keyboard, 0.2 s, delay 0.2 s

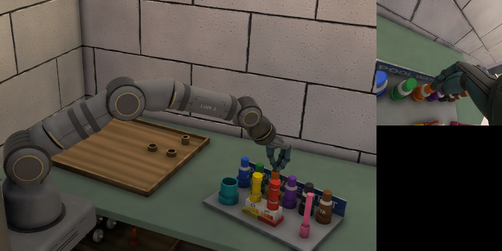R 257 718 1231, 1 100 1, 95 -1 31, 0, tips 13 38 104, 19 43 105, 6 42 105. Base. Camera 1692, 1 44 90, 100 -2 0

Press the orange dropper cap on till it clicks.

> r1
